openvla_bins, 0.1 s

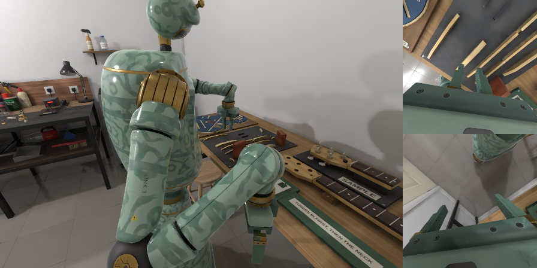R 127 249 462, 3 90 43, 8 -43 90, 110. L 145 -34 1028, 3 91 42, 81 22 -54, 28. Base. Camera 511, -4 -91 -42

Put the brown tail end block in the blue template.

128 128 128 128 128 128 255 135 134 111 128 138 132 65 128 128 128
